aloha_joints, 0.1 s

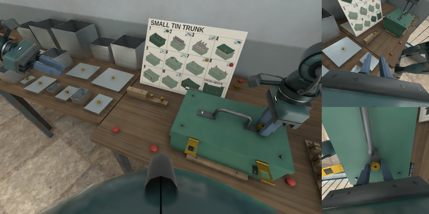R joints 87 75 -85 127 -89 92 -21, 348 -301 933, 0 0 -100, 96 -29 0, 31. L joints 84 60 -82 57 141 -88 91, 537 351 998, 8 -82 -57, -100 -9 0, 24. Torso joints 359. Base. Head 0 48. Camera 108 0 1285, 67 0 -74, 0 -100 0
[1.462, 1.041, -1.440, 0.995, 2.468, -1.535, 1.596, 0.21, 1.523, 1.313, -1.491, 2.218, -1.560, 1.611, -0.370, 0.28, 0.359, 0.000, 0.000, 0.000, 0.000, 0.839]

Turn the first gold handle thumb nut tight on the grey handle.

[1.458, 1.042, -1.440, 0.995, 2.469, -1.533, 1.593, 0.21, 1.543, 1.312, -1.520, 2.222, -1.564, 1.600, -0.818, 0.28, 0.360, 0.000, 0.000, 0.000, 0.001, 0.839]
